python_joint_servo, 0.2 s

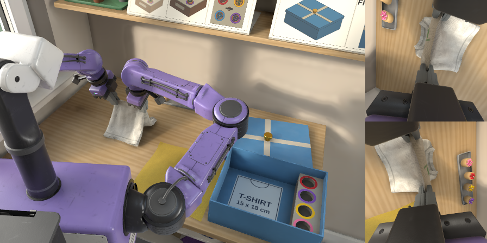R joints 109 37 82 100 -65 -96 22, 566 -113 122, 38 1 -93, 87 -33 35, 5. L joints 145 -12 21 80 17 -49 -73, 602 0 122, 30 -23 -92, -90 24 -36, 5. Torso joints 566. Base. Camera -364 -311 841, 77 4 -64, 7 -100 1
right.servo_j([1.906, 0.648, 1.436, 1.751, -1.128, -1.683, 0.387])
right.gripper.move(0.005)
left.servo_j([2.534, -0.202, 0.361, 1.396, 0.294, -0.851, -1.275])
left.gripper.move(0.005)
torso.move(0.566)
base.move(0.000, 0.000, 0.000)

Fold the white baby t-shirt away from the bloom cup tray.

right.servo_j([1.926, 0.652, 1.421, 1.788, -1.218, -1.668, 0.425])
right.gripper.move(0.000)
left.servo_j([2.571, -0.199, 0.363, 1.451, 0.269, -0.731, -1.314])
left.gripper.move(0.000)
base.move(0.000, 0.000, -0.001)
